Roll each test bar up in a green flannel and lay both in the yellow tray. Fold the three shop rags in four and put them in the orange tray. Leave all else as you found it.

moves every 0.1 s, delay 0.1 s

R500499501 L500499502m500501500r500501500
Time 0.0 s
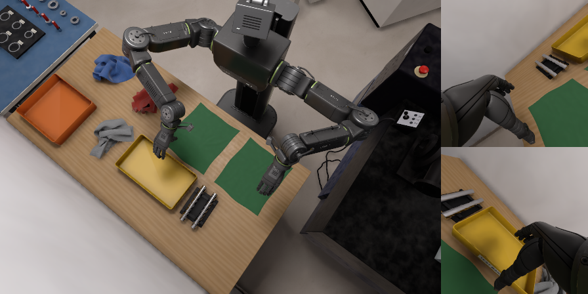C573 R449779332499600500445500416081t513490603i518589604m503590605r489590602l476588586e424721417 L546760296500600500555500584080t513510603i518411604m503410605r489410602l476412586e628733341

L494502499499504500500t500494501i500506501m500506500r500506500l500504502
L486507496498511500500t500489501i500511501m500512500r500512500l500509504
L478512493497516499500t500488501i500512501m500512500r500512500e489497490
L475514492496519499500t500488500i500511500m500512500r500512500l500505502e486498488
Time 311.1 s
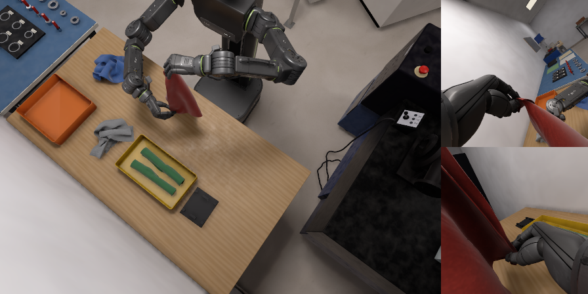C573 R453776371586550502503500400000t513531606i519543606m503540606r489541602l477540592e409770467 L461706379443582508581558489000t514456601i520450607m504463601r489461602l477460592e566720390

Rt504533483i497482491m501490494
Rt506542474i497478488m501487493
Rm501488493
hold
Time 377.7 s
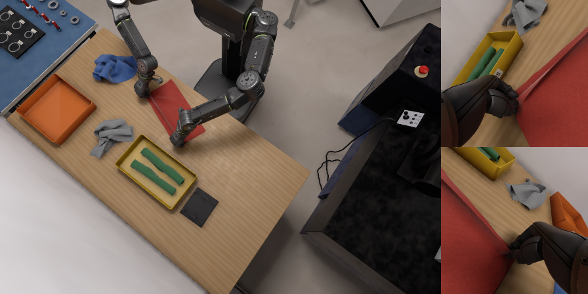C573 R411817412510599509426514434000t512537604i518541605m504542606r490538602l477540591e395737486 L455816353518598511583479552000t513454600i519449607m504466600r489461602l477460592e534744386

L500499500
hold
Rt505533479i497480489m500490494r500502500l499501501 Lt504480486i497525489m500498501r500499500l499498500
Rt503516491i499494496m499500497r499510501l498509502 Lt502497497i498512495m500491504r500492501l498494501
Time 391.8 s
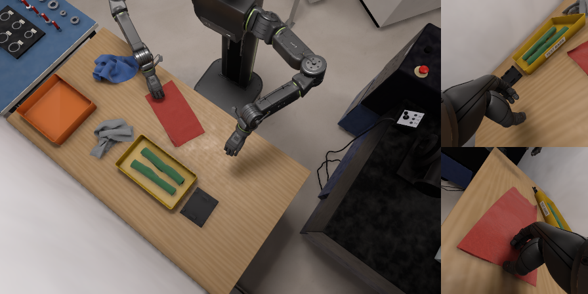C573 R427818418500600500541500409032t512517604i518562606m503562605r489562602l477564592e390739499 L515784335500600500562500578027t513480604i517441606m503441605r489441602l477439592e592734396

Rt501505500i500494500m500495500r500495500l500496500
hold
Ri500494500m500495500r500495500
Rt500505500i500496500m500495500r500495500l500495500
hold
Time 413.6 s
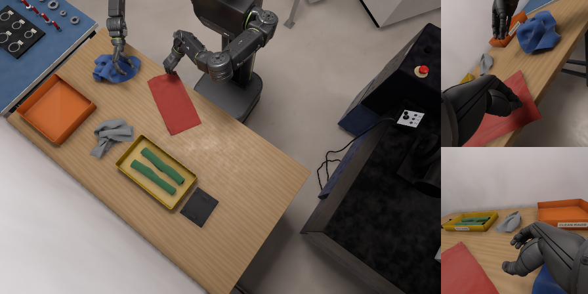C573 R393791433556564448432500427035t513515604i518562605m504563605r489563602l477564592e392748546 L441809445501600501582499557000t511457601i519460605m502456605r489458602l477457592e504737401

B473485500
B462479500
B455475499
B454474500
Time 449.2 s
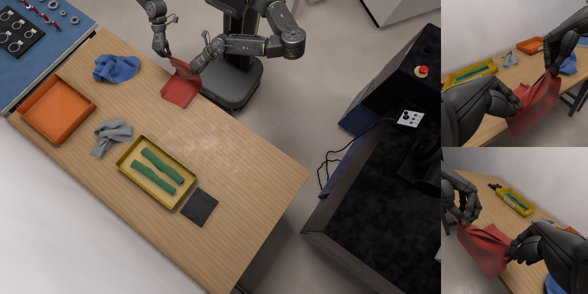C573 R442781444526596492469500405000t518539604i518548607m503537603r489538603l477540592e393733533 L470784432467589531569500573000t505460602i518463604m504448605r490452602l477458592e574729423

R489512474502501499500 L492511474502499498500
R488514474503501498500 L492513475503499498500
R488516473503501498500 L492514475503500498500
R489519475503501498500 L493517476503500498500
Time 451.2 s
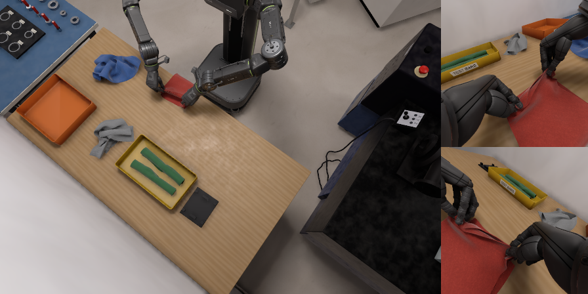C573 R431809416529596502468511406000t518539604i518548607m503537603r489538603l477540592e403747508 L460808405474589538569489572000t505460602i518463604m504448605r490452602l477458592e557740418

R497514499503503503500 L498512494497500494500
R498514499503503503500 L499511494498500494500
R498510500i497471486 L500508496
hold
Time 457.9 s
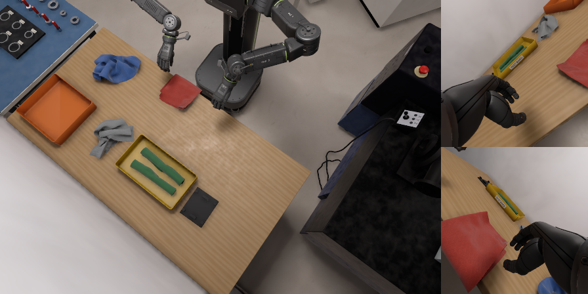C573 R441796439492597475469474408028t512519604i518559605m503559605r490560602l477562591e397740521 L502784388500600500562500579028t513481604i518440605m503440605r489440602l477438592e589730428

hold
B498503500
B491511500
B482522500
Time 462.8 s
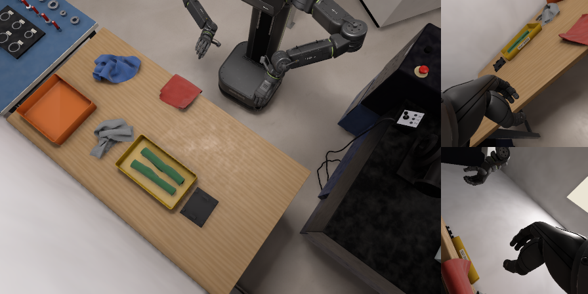C573 R475801459456526414512407466028t512519604i518559605m503559605r490560602l477562591e457802572 L546784392500600500561500579028t513481604i518440605m503440605r489440602l477438592e633730432

R475518520496511473500
R484511514497508483500
R492506508
R497502504499502497500
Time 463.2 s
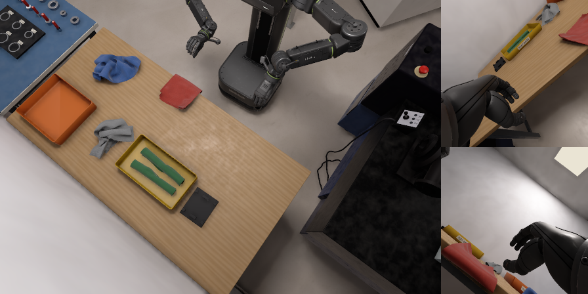C573 R468806464456534417485406469028t512519604i518559605m503559605r490560602l477562591e460803576 L546784392500600500561500579028t513481604i518440605m503440605r489440602l477438592e633730432

hold
hold
hold
R501505495497501502500t500495500i500505500m500505500r500505500l500505500
R501511489493501504500t500489500i500511500m500511500r500511500l500510500
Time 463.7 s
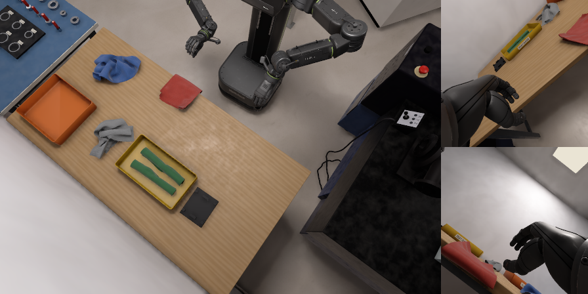C573 R468806464456534417484406470028t512519604i518559605m503559605r490560602l477562591e460803576 L546784392500600500561500579028t513481604i518440605m503440605r489440602l477438592e633730432

R500516485491502505500t501485500i500515500m500515500r500514501l500514500
R500517485491501505500r500511500
R501517485491501505500t500493500
R501517484491501505500i500502500
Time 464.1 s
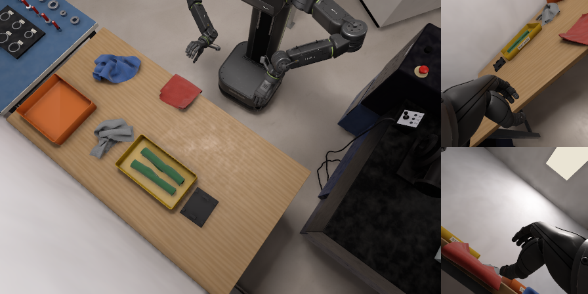C573 R468811459452523415489403480057t513505604i518574605m503574605r490574602l476577591e465809569 L546784392500600500561500579028t513481604i518440605m503440605r489440602l477438592e633730432

R501517484491502505500m500501500r500501500l500501500
R500516484491502505500
R499514484
R497511484
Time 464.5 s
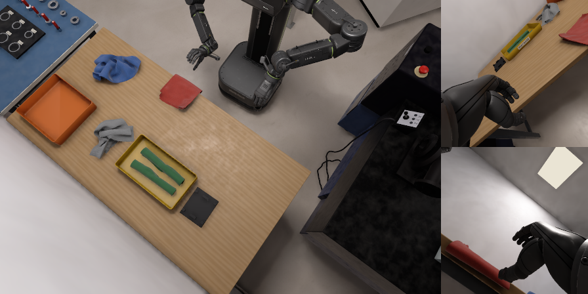C573 R468816454450512414494401490060t512503604i518575605m503575605r490576602l476578591e468813563 L546784392500600500561500579028t513481604i518440605m503440605r489440602l477438592e633730432

R496508485499500500500
R495507485
R495508485
R495507485
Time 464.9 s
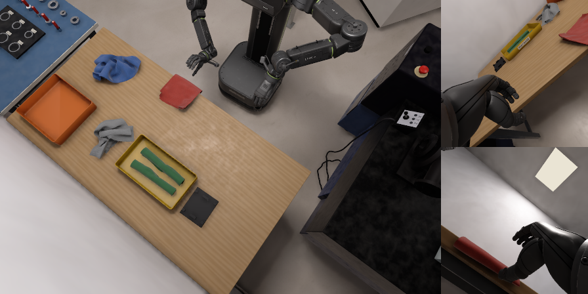C573 R467820447449508414496400493060t512503604i518575605m503575605r490576602l476578591e470815554 L546784392500600500561500579028t513481604i518440605m503440605r489440602l477438592e633730432

R495506487
R495503489
R495502491
R496501492
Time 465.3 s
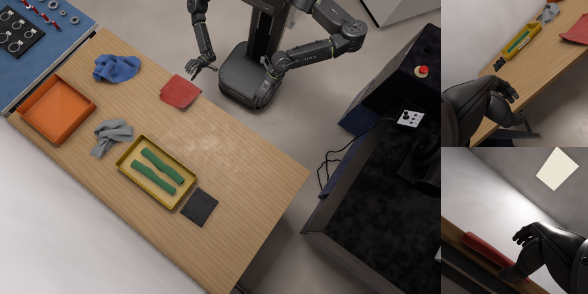C573 R465822443450508414496400493060t512503604i518575605m503575605r490576602l476578591e471815551 L546784392500600500561500579028t513481604i518440605m503440605r489440602l477438592e633730432

R497501495
hold
hold
hold
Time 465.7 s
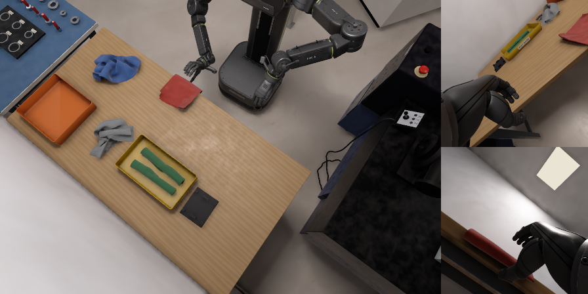C573 R464823440450509414495400493060t512503604i518575605m503575605r490576602l476578591e471815548 L546784392500600500561500579028t513481604i518440605m503440605r489440602l477438592e633730432

R498499498
R496499494
R494499491
R493499490
R493500490
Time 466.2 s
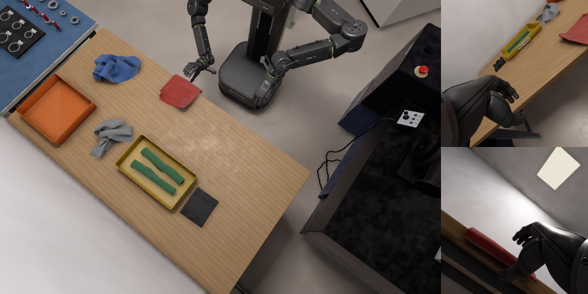C573 R463822438450509414495400493060t512503604i518575605m503575605r490576602l476578591e471814546 L546784392500600500561500579028t513481604i518440605m503440605r489440602l477438592e633730432

R494500491
hold
R498499498
hold
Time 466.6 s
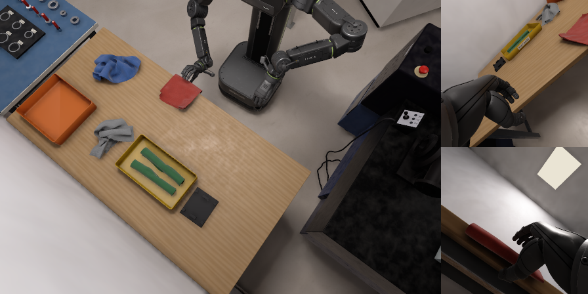C573 R461823435450508414495400493060t512503604i518575605m503575605r490576602l476578591e472814543 L546784392500600500561500579028t513481604i518440605m503440605r489440602l477438592e633730432

hold
R500499501
hold
Rt500505500i500495500m500495500r500495500l500495501
R500498501
Rt500505500i500495500m500495500r500495500l500495500
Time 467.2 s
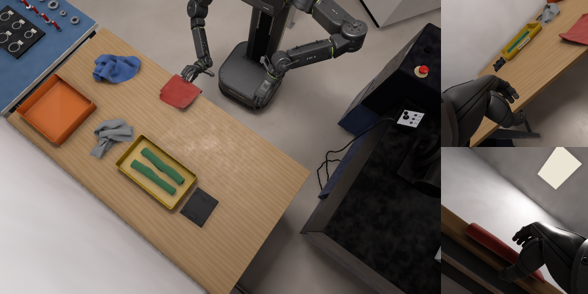C573 R461822435450509414495400493053t512506604i518572605m503572605r490572602l477572593e472814543 L546784392500600500561500579028t513481604i518440605m503440605r489440602l477438592e633730432

R500497501t500505500i500495500m500495500r500495500l500499499
R500497501t500505500i500495500m500495500r500495500l500501499
R500497501t500505500i500495500m500495500r500495500l499502498
R500497501t500504500i500495500m500495500r500495500
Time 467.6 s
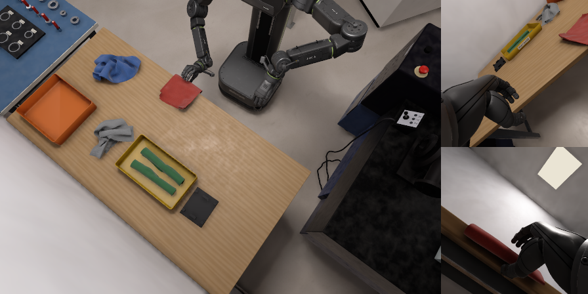C573 R461822435449509414495400493042t512511604i518566605m503566605r490567602l478569593e471814543 L546784392500600500561500579028t513481604i518440605m503440605r489440602l477438592e633730432

R500497501t500504500i500495500m500495500r500495500
R500496501t500504500i500495500m500495500r500495500l500498499
Rt500504500i500495500m500495500r500495500l500495500
R499497501t500504500i500495500m500495500r500495500l500494500
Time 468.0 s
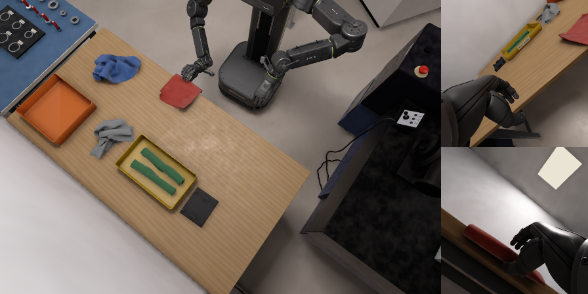C573 R461821435450509414495400493033t512515604i518561605m504561605r490561602l477569591e471814544 L546784392500600500561500579028t513481604i518440605m503440605r489440602l477438592e633730432

R499497501t500504500i500495500m500495500r500495500l500494500
R499496500t500504500i500495500m500495500r500495500l500494500
Rt500504500i500495500m500495500r500495500l500494500
R500497500t500504500i500495500m500495500r500495500l500495500
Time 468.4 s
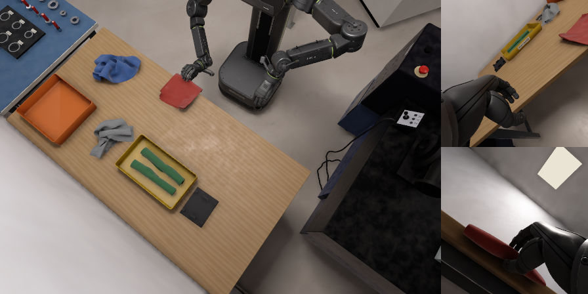C573 R460820434450509414495400493021t513520605i518554605m504554605r490554602l477560591e471814544 L546784392500600500561500579028t513481604i518440605m503440605r489440602l477438592e633730432

R500497501t500505500i500494500m500495500r500495500l500495500
R500497501t500505500i500494500m500495500r500495500l500495500
Rt500505500i500494500m500494500r500495500l500495500
Rt500506500i500493500m500494500r500495500l500495500
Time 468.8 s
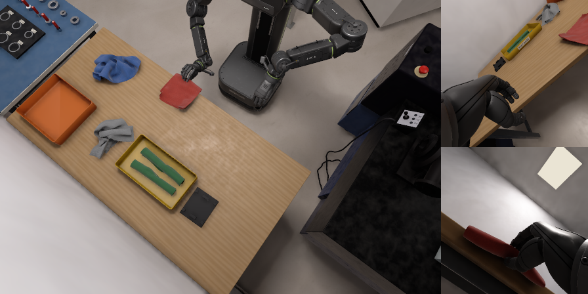C573 R460819434449509414495400493013t513524605i518549606m504549606r490549602l477555591e471813544 L546784392500600500561500579028t513481604i518440605m503440605r489440602l477438592e633730432

Rt500507499i500493499m500494499r500495500l500495500
Rt500507499i500492498m500493499r500494500l500496500
Rt500507499m500494499r500494500l500495500
Rt500505499m500494499r500494500l500495500
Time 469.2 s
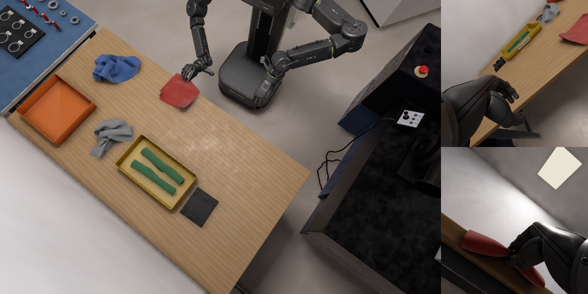C573 R460819434449509414495400493003t512527605i518542606m503542606r490542603l477548592e471813544 L546784392500600500561500579028t513481604i518440605m503440605r489440602l477438592e633730432

Rt502518494i498491496m500495497l500491500
Rt504533485i497483492m501492495
Rt506542476i497478488m501489493
hold
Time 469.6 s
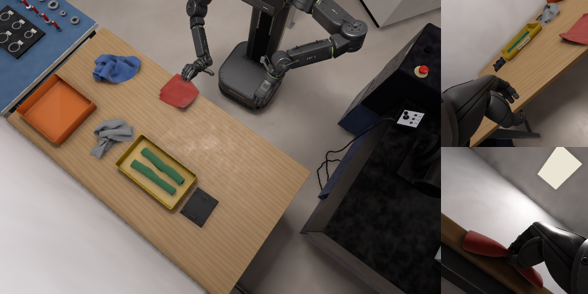C573 R460819434449509414495400493000t512528605i518541605m504541606r489540604l477540592e471813544 L546784392500600500561500579028t513481604i518440605m503440605r489440602l477438592e633730432

Rr502493496
Rm500488493
hold
Rt506541476i497478487
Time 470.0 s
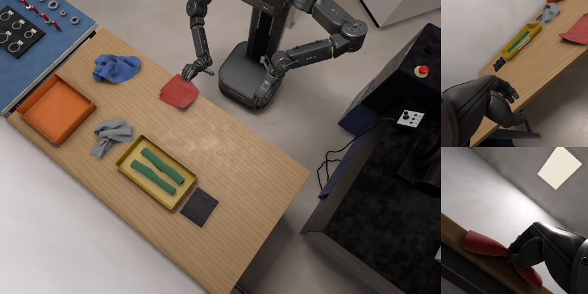C573 R460819434449509414496400493000t512528605i518541605m504541606r490539603l477539592e471813544 L546784392500600500561500579028t513481604i518440605m503440605r489440602l477438592e633730432

R500498501
R499493501502500498500
R499488501504500497500r501495497
R499485501506500496500
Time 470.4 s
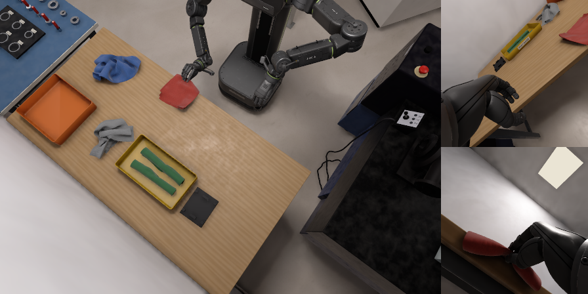C573 R460818434450510414494401491000t512529605i518542605m503541606r490538602l477539592e470813544 L546784392500600500561500579028t513481604i518440605m503440605r489440602l477438592e633730432

R500484501506500495500
R500483501506500495500
R500483500506500495500
R498479499508500494500
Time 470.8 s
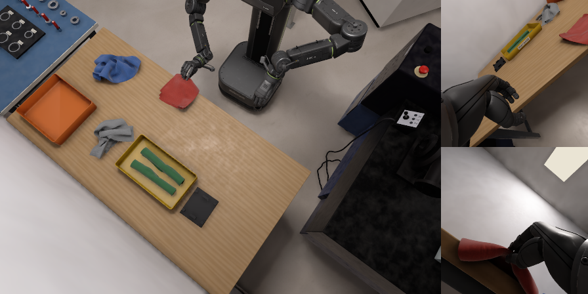C573 R460812434450521416488402483000t512529605i518542605m503541606r490538602l477539592e469813548 L546784392500600500561500579028t513481604i518440605m503440605r489440602l477438592e633730432

R497476497510500492500
R497473497512500491500e493495501
R497473496512500490500
R497473496513499490500
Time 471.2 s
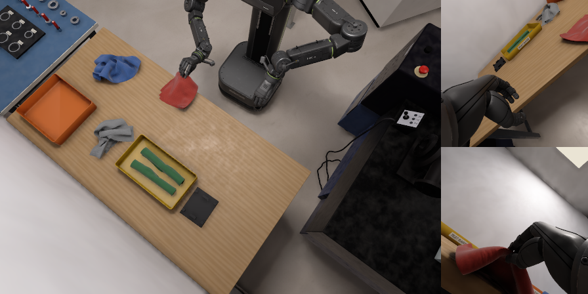C573 R459804433453537420478407470000t512529605i518542605m503541606r490538602l477539592e467812549 L546784392500600500561500579028t513481604i518440605m503440605r489440602l477438592e633730432

R496473495513499490500
R495472493513499490500
R493472491512500491500
R492472490512500491500
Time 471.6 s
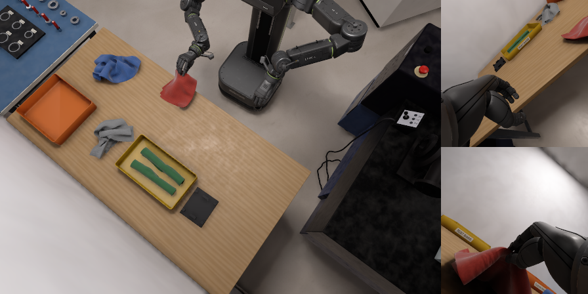C573 R457796430459554427468416456000t512529605i518542605m503541606r490538602l477539592e461807545 L546784392500600500561500579028t513481604i518440605m503440605r489440602l477438592e633730432

R491472490512500491500
R491471489512500490500
R491471489512500490500e483472473
R490471488512499491500
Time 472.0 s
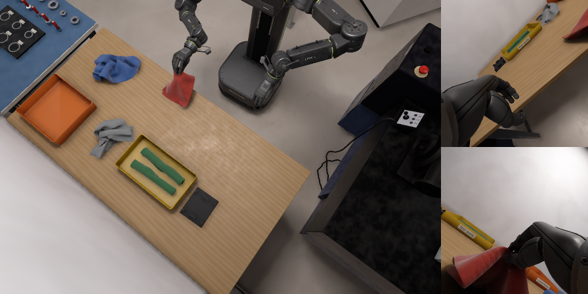C573 R454787426466568436459427445000t512529605i518542605m503541606r490538602l477539592e456799536 L546784392500600500561500579028t513481604i518440605m503440605r489440602l477438592e633730432

R489472487511499492500
R488472486510500493500
R488472485509500493500
R488471485509500493500
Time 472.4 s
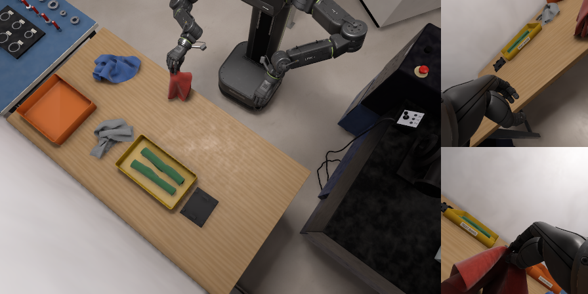C573 R450778421473579445453439436000t512529605i518542605m503541606r490538602l477539592e452789527 L546784392500600500561500579028t513481604i518440605m503440605r489440602l477438592e633730432

R488471486508500493500
R490470488507500494500
R491470489506500495500
R491469490505500496500
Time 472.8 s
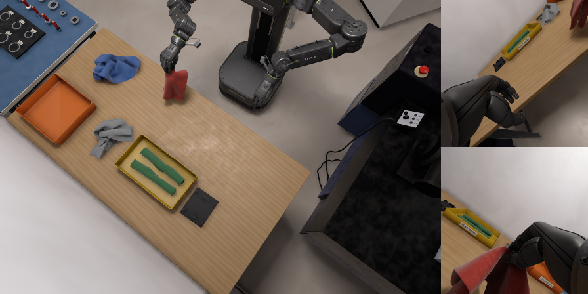C573 R447769417479585452449448431000t512528605i518542605m503541606r490538602l477539592e452782520 L546784392500600500561500579028t513481604i518440605m503440605r489440602l477438592e633730432

R491470490505500496500
R491470489505500496500
R492473491504500497500
R495481494503500498500
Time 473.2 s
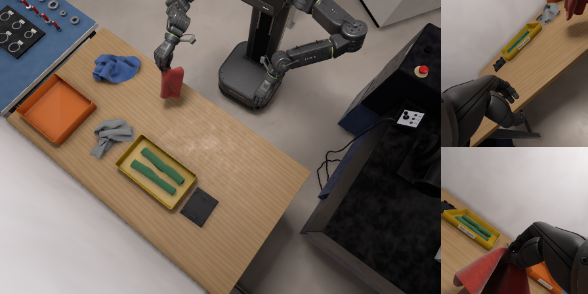C573 R444759413483589458447456428000t512528605i518542605m503541606r490538602l477539592e452773512 L546784392500600500561500579028t513481604i518440605m503440605r489440602l477438592e633730432

hold
hold
hold
hold
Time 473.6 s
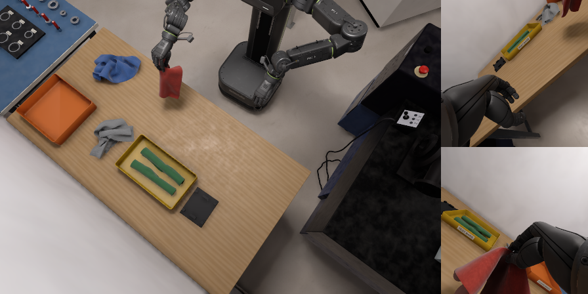C573 R443756412484590460446458427000t512528605i518542605m503541606r490538602l477539592e453769509 L546784392500600500561500579028t513481604i518440605m503440605r489440602l477438592e633730432

hold
hold
hold
hold
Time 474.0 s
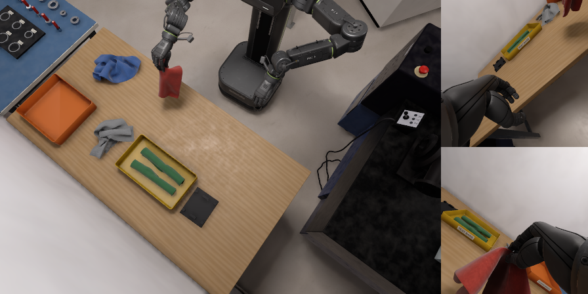C573 R443756412484590460446458427000t512528605i518542605m503541606r490538602l477539592e453769509 L546784392500600500561500579028t513481604i518440605m503440605r489440602l477438592e633730432

hold
hold
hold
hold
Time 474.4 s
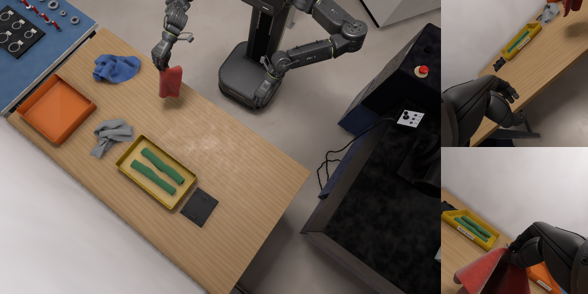C573 R443756412484590460446458427000t512528605i518542605m503541606r490538602l477539592e453769509 L546784392500600500561500579028t513481604i518440605m503440605r489440602l477438592e633730432

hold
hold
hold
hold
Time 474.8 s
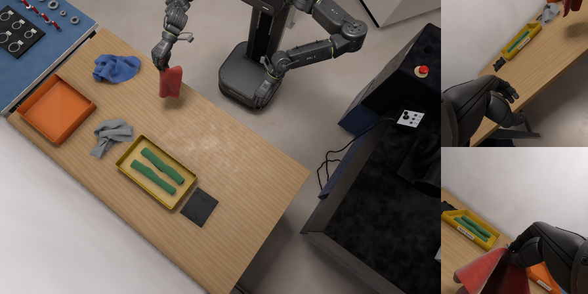C573 R443756412484590460446458427000t512528605i518542605m503541606r490538602l477539592e453769509 L546784392500600500561500579028t513481604i518440605m503440605r489440602l477438592e633730432

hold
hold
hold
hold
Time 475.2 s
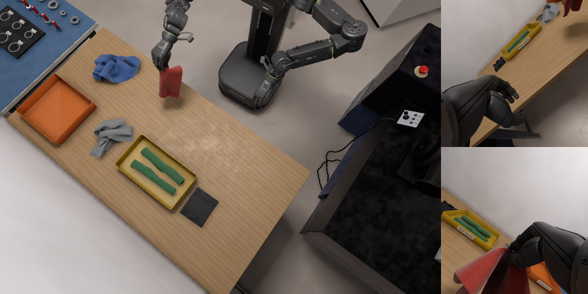C573 R443756412484590460446458427000t512528605i518542605m503541606r490538602l477539592e453769509 L546784392500600500561500579028t513481604i518440605m503440605r489440602l477438592e633730432

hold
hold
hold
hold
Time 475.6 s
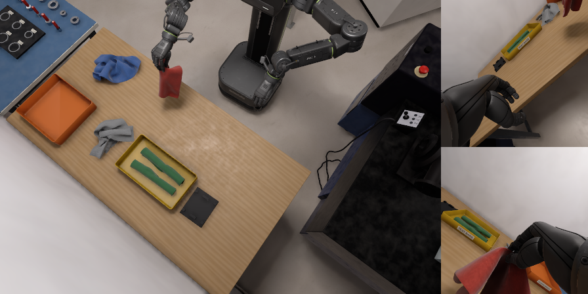C573 R443756412484590459446458427000t512528605i518542605m503541606r490538602l477539592e453769509 L546784392500600500561500579028t513481604i518440605m503440605r489440602l477438592e633730432

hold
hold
B503498500
B508494500
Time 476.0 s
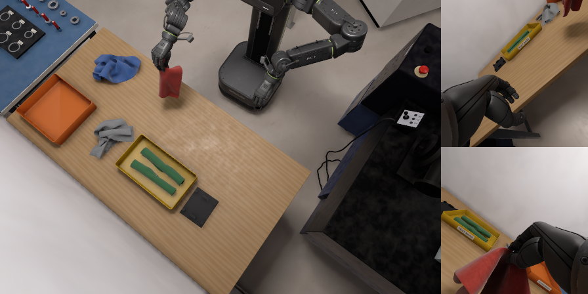C573 R443756412484590459446457427000t512528605i518542605m503541606r490538602l477539592e452769509 L546784392499600500561500579028t513481604i518440605m503440605r489440602l477438592e633730432

B515488500
B522483500
B529478500
B535473500
